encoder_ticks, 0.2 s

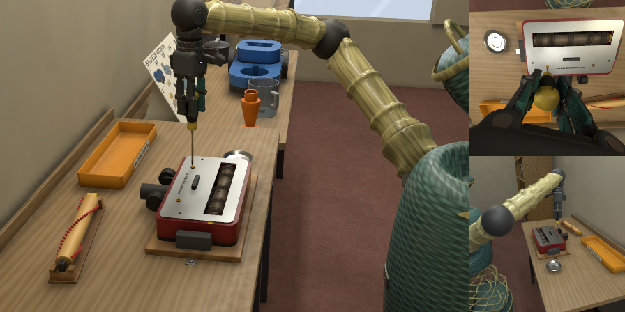R joints 135 50 71 97 120 103 -115, 680 -288 209, 0 0 -100, 34 94 0, 31. Torso joints 404. Camera 432 1051 744, 9 -89 -44, -99 -11 2
3586,2615,2854,3148,3417,3221,743,31,404

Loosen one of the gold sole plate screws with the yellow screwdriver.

3617,2608,2813,3149,3433,3202,1006,21,404
